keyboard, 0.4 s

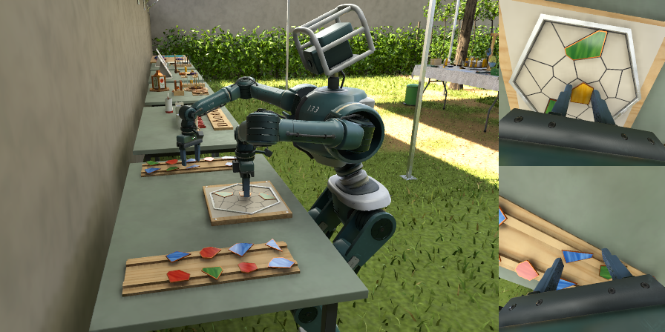R -259 548 1610, 0 100 0, -59 0 -81, 72. L -16 550 1276, 1 100 1, 12 0 -99, 37. Base. Camera 1400, 0 34 94, 100 1 0

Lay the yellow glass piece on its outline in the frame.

R> a1 f13 w8 L> a5 f14 w10 x10
